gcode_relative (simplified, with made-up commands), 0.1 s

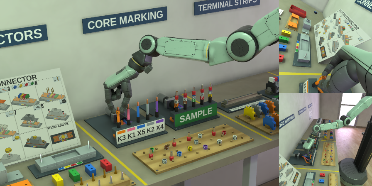R 762 317 129, -2 5 -100, 66 75 2, 1, tips 19 41 148, 22 69 150, 9 53 76, -14 51 68. Base. Camera -478 1261 804, 71 -60 -37, -65 -76 -3

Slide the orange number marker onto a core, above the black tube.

G91 G1 X0.4 Y-0.3 Z-8.9 A0.4 B-0.1 C0.0 S0.0
